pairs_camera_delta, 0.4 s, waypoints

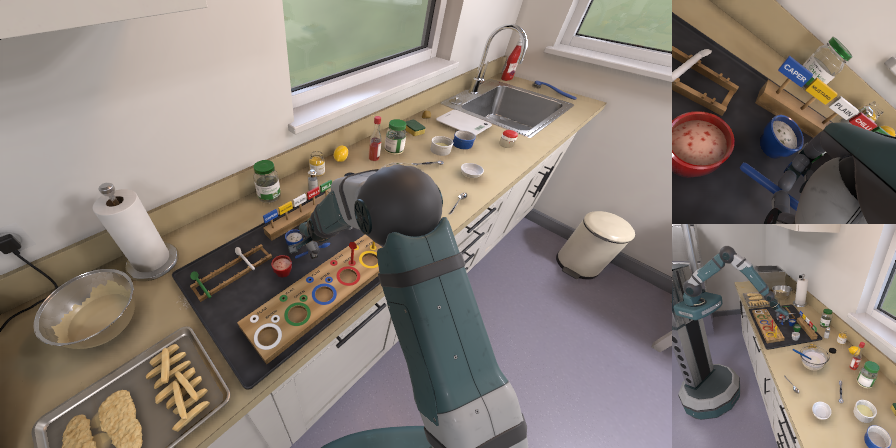R -74 83 932, 2 75 67, -37 -61 70, 0, tips 18 36 106, 19 54 108, 7 44 65. Base. Head -2 44. Camera 752, 0 -71 -70

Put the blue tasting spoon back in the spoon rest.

position x=-24 y=-17 z=-23 rotation rx=-0.5 ry=-2.7 rz=-7.9 thumb thumb_x=+0 thumb_y=+3 thumb_z=-1 index index_x=+1 index_y=-4 index_z=-2 middle middle_x=+0 middle_y=+0 middle_z=+0 | base forward=+0 left=+0 turn_left=+0.1
